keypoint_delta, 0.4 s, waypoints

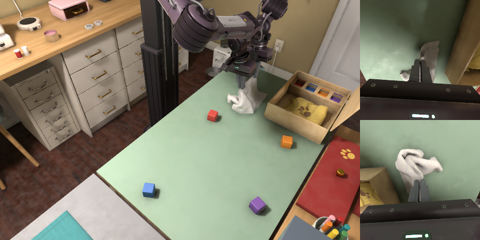R 250 668 846, 20 98 0, -73 15 67, 2. L 320 668 923, 2 98 -21, 73 -15 -66, 3. Base. Camera 759, -1 72 70, 100 1 0

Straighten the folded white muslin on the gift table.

R477526522500500502507499496 L478526523507498494500500500 B500500500
